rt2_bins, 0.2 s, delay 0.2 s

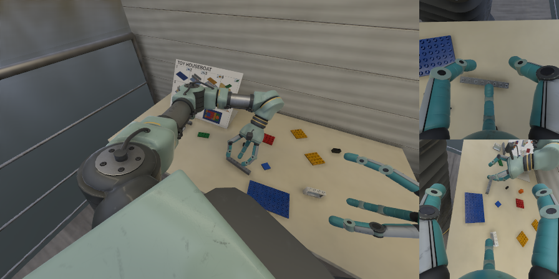R 386 -63 259, -4 82 -56, 100 3 -2, 142, tips 0 -82 147, 71 41 147, -71 41 147. L 381 220 92, -60 -6 -80, -59 70 39, 58, tips 0 45 147, 28 -16 147, -29 -17 147. Base. Camera 78 58 576, 44 49 -75, 75 -67 0

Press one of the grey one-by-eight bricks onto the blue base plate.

0 128 128 128 128 128 128 0 128 128 128 128 128 128 128 128 128 129 128 126 115 118 103 185 128 130 127 127 128 127 131 130 127 128 128 128
